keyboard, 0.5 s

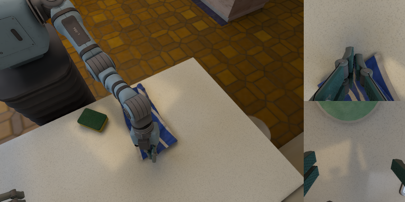R -453 600 -36, 0 100 0, -85 0 -52, 120. L -8 636 139, 16 92 -35, -98 18 2, 2. Camera 678, -1 87 49, 100 1 0

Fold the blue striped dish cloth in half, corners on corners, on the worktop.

L> d5 f5 s14 k2 q1 l1 z3
